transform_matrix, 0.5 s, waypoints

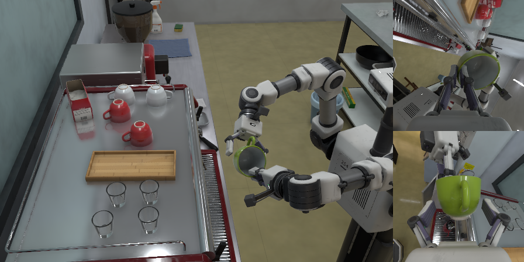R 628 -4 1580, 51 79 -35, 84 -35 42, 96. L 625 48 1569, 0 -88 -48, 15 -48 87, 6. Camera 1115 708 2321, -34 -73 -60, -91 42 1
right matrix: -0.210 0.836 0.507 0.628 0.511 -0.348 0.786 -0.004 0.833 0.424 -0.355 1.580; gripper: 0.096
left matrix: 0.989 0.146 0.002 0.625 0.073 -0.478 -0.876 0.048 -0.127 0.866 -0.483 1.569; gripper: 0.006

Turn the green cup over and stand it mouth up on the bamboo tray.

right matrix: -0.119 0.834 0.538 0.628 0.640 -0.350 0.684 0.005 0.759 0.426 -0.492 1.590
left matrix: 0.954 0.147 0.262 0.618 0.279 -0.755 -0.593 0.051 0.111 0.639 -0.762 1.587; gripper: 0.000
